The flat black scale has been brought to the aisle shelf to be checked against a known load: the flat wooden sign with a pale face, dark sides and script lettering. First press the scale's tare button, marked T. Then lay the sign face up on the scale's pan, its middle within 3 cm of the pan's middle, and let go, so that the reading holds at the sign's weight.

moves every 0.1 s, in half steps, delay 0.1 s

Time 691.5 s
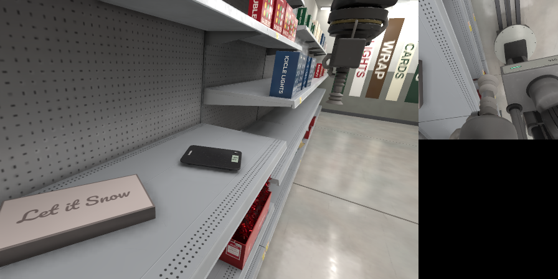C520 R551513337500600500589500455040e555459250

hold
B503500503
B512500512
B524499524
B535498535
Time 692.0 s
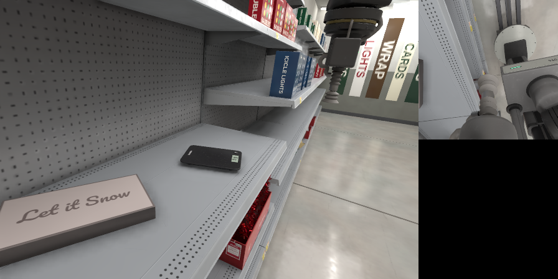C520 R550513339500600501590500457040e556459252

B545498545
B553496552
B559492558
B562489562
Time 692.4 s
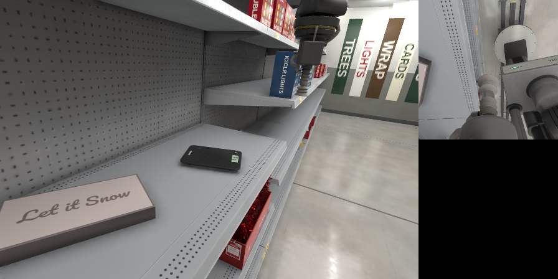C520 R544513357500600501596500470040e562459269

B562486563
B560484561
B556482558
B549481552
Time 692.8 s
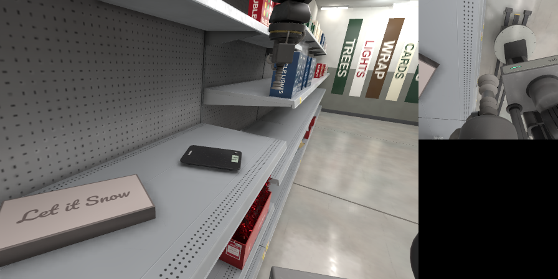C520 R538513377500600501599500489040e571459294

B540483544
B530486534
B520490523
B510495512
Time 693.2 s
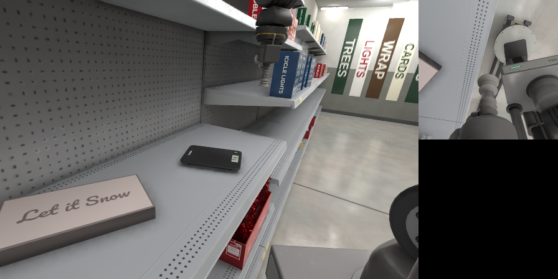C520 R534513387500600500600500502040e578459311

hold
hold
hold
hold
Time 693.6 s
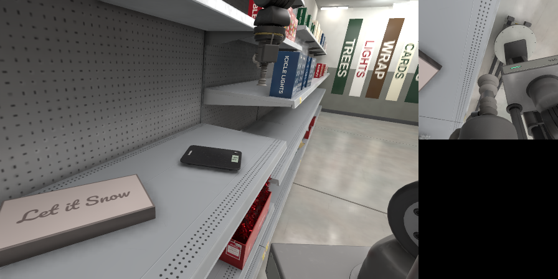C520 R533513388500600501600500503040e579459313

hold
R499502502
R500514513500498500500
R500528529
R499548548500496500500
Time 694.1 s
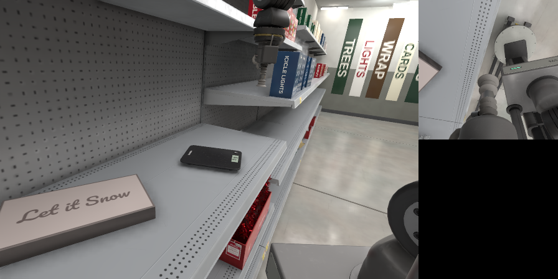C520 R533514389500600501600500503040e578459314

R497564563500494500500
R497572572500492500500
R498576574500492500500
R499576577502492501500
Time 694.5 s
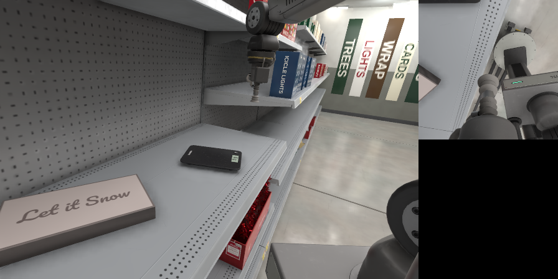C520 R533527402500600500600500508040e573461326

R499576577502492501500
R498576574500492500500
R498576574500492500500
R497576576502492501500
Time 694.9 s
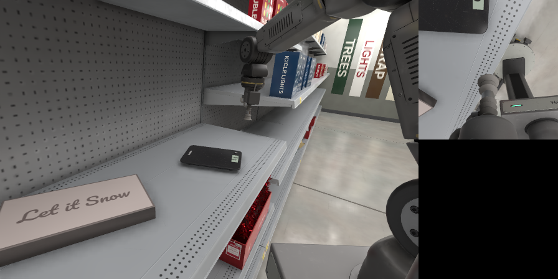C520 R533544419500600500599500514040e567468344

R498576574502492501500
R496576573502492501500
R496574573500492500500
R499572572500492500500
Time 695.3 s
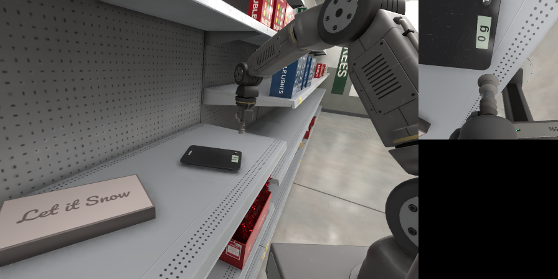C520 R532561435500600500598500520040e563481360

R499568568502494501500
R498554552502496501500
R499536535502496501500
R499516517
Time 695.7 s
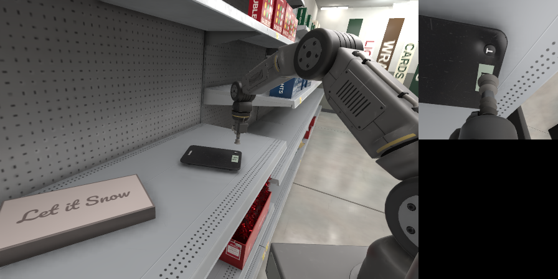C520 R532576450500600499597500525040e561497373

R500504504
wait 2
R500500500
hold
R500508500
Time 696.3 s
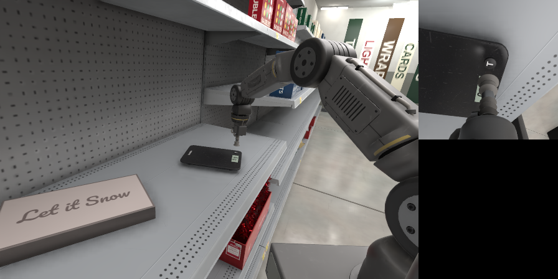C520 R532578452500600500597500526040e561499375

R501520498
R503532499
R503538499
R500536500
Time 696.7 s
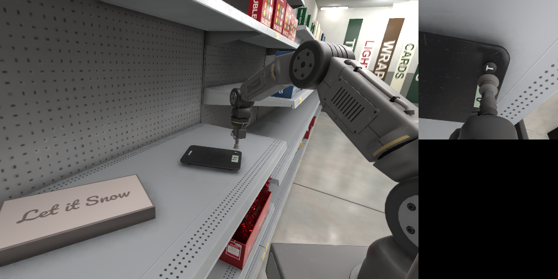C520 R532582452500600500597500526040e560501376

R500528500
R500520500
R500518500
R500516500
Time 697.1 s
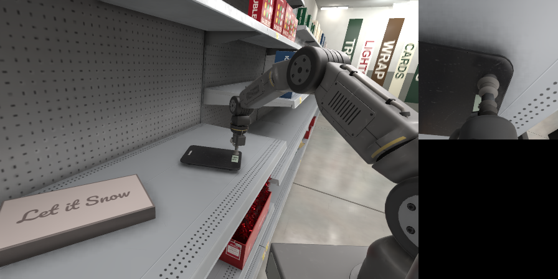C520 R532588452500600500597500526040e560503377

hold
hold
R500490500
R499468497
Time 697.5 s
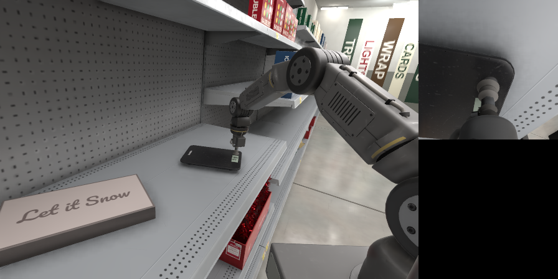C520 R532589452499600500597500526040e560503377

R488438488
R474420476
R454430456
R438452440
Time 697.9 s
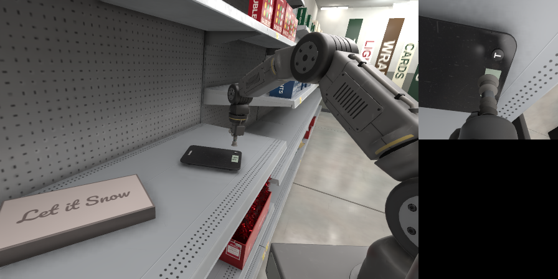C520 R528575448499600500597500526040e560497373

R427474430
R424490427
R422498426
R422500426
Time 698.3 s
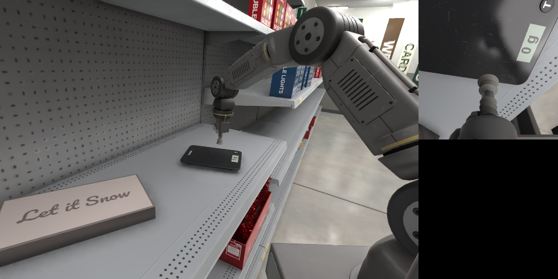C520 R512570432500600500597500526040e554488364

R422500426
R420500425
R420500425
R422500426
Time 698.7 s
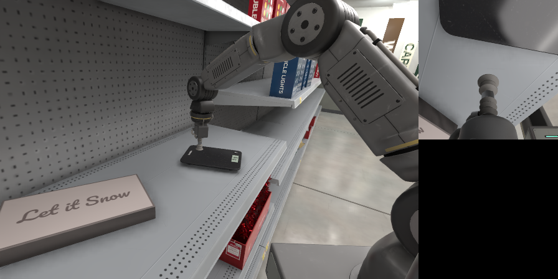C520 R494570416500600500597500526040e547485357

R422500426
R422500426
R422500426
R422500426
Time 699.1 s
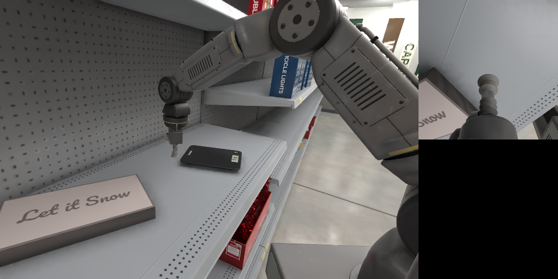C520 R477570399500600500597500526040e540485350

R422500426
R422500426
R422502426
R422500426
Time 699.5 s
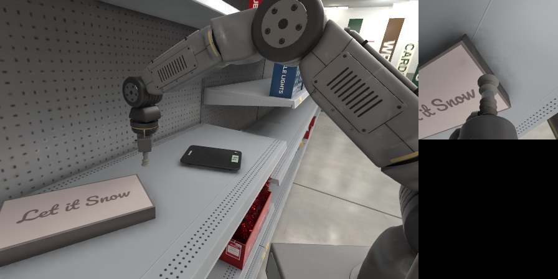C520 R459570383500600500597500526040e531488344

R422502426
R422504426500500500500
R426506427
R430508432
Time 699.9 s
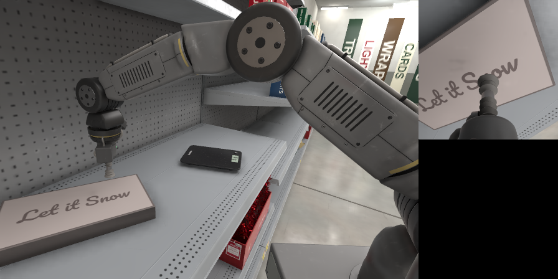C520 R442571367500600500597500526040e521495338

R445510448
R463510465
R484506483500500500500
R495502496
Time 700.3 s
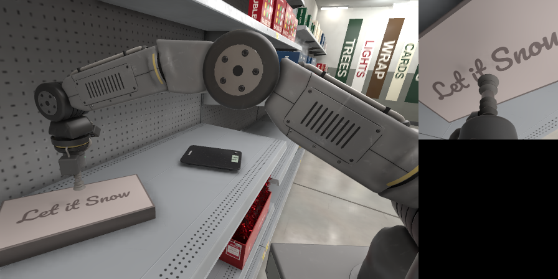C520 R431573357500600500597500525040e513504333

hold
hold
R500516500500500500460
R501534498
R499542497
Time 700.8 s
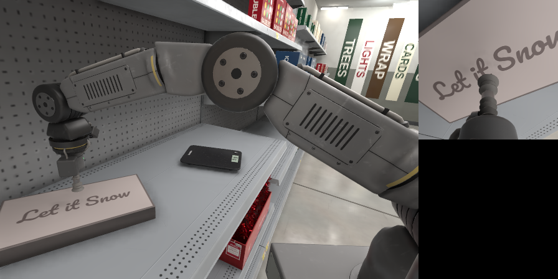C520 R431574356500600500597500525040e512505332

R500538500
R500530500
R500520500
hold
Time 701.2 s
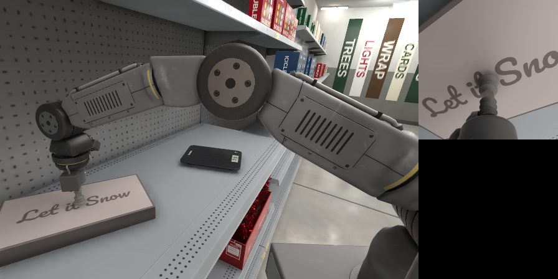C520 R431582356500600500597500525000e511508333

R500508500
hold
hold
R500500500
R500490500
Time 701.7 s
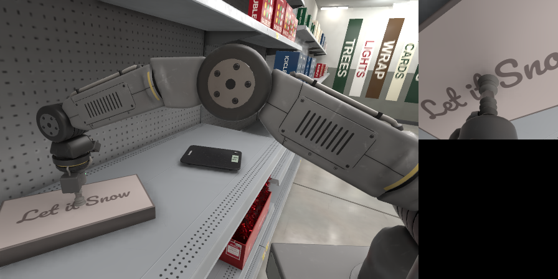C520 R431583356500600500597500525000e511508333

R500470500
R500452500
R500446500
R500454500
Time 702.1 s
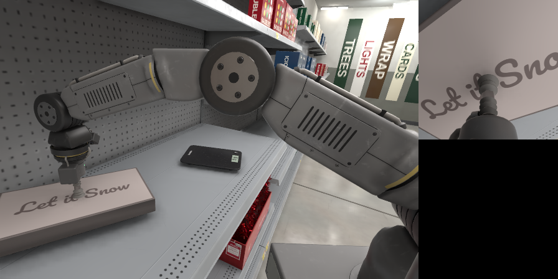C520 R431576356500600500597500525000e512506333

R500472500
hold
hold
R508498511500496500500
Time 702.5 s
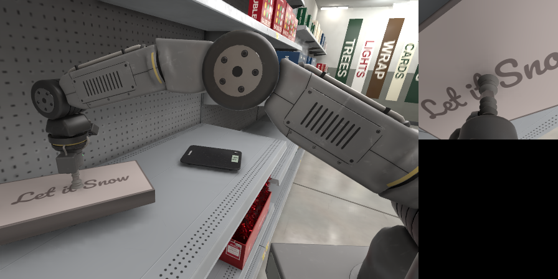C520 R431571356500600500597500525000e513504332

R519498525500492500500
R533498542500488500500
R546496557500484500500
R556496568500482500500
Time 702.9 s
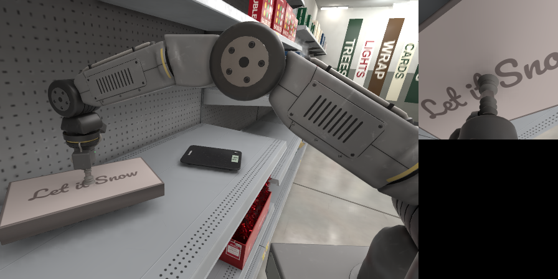C520 R436572363500600500594500533000e516501335

R562498576500480500500
R563498578500478500500
R563498578500478500500
R563496578500478500500
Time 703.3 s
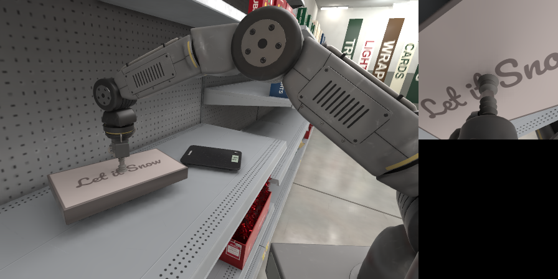C520 R450571380500600500588500548000e524495342

R563498578500480500500
R563498578500480500500
R563498576501480498500
R564498579501478498500
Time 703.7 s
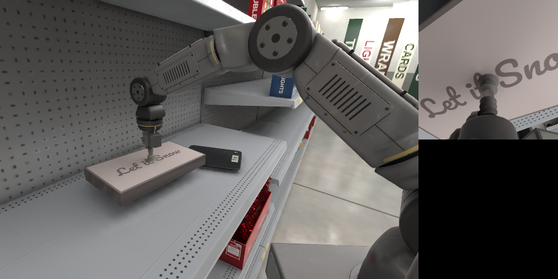C520 R464571397500600500579500562000e532492351

R563498578500478500500
R563498578500480500500
R563498578500480500500
R563498578500478500500
